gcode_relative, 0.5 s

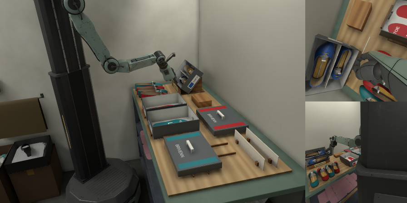R 258 628 172, -48 81 -34, 44 -12 -89, 0, tips 41 92 116, 36 132 145, 7 48 77, -13 46 71. Base. Camera 1367 -787 767, -62 66 -41, 75 66 -7

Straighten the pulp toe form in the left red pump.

G91 G1 X0.0 Y0.0 Z0.0 A0.0 B0.0 C0.0 S74.9
M100 (thumb) -18.6 -91.7 26.4
M100 (index) -13.5 -6.5 2.5
M100 (middle) 1.1 2.9 10.5
M100 (ring) 0.0 2.2 7.8
